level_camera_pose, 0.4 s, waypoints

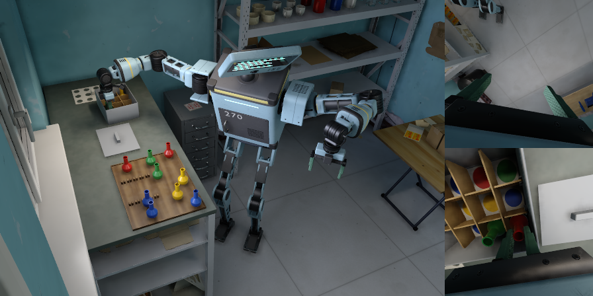R -597 1286 1882, -1 100 0, 47 1 -88, 21. L 462 1114 1212, 0 100 0, 93 0 -38, 110. Base. Camera 1376, 2 64 77, 100 -3 0
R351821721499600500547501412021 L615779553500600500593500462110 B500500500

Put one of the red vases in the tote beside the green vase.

R351822721500600500547500412036 L615778553
